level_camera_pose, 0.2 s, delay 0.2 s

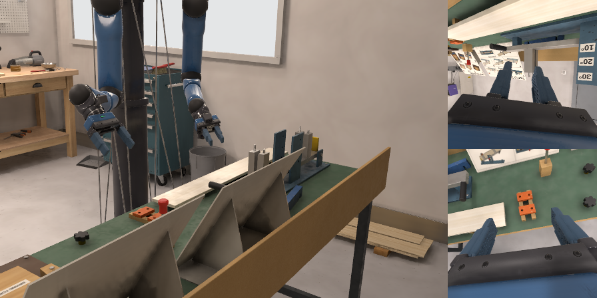R -320 426 1443, 62 64 -45, -59 0 -81, 94. L -14 490 1801, 38 42 -82, 92 -17 34, 36. Base. Camera 634, 1 28 96, 100 -3 0
R420606611562564455441500419094 L496622700538542418592483534036 B500500500

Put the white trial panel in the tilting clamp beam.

L495631706548531418575436519036
